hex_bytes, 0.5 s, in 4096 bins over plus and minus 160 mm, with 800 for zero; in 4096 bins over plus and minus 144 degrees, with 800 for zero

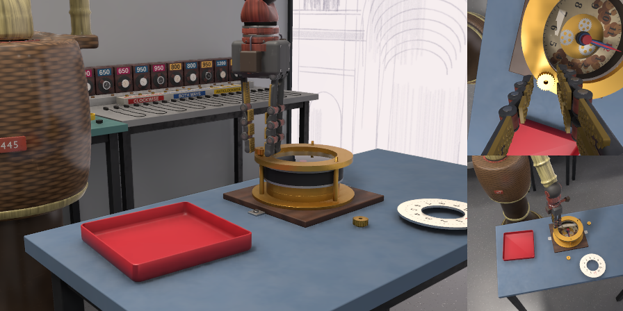R 46 219 1024, 0 100 0, 87 0 -49, 32. Camera 334, 0 23 97, 100 1 0

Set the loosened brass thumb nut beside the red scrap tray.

8048038018047FE90DE42
